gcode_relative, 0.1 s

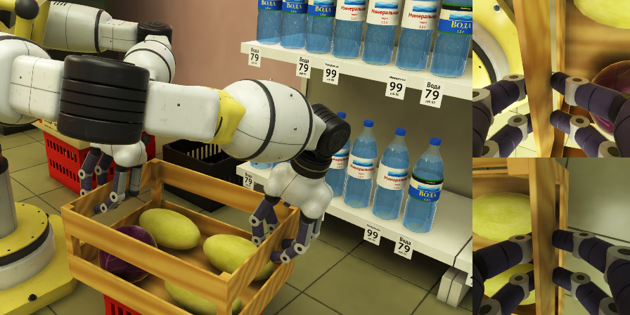R 781 -532 342, -16 20 -97, 68 -69 -25, 2, tips 29 -16 234, 29 11 234, -29 11 234, -29 -16 235. L 371 -244 350, -30 4 -95, 64 -73 -23, 2, tips 30 10 234, 29 -17 234, -29 -17 234, -29 10 233. Camera 419 -1418 991, 25 88 -40, 97 -26 3

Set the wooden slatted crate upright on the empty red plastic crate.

T1 G91 G1 X0.2 Y-0.7 Z-4.6 A-0.4 B-0.1 C0.0 S0.6
T2 G91 G1 X-0.2 Y-0.2 Z-5.2 A0.0 B0.0 C0.0 S0.0
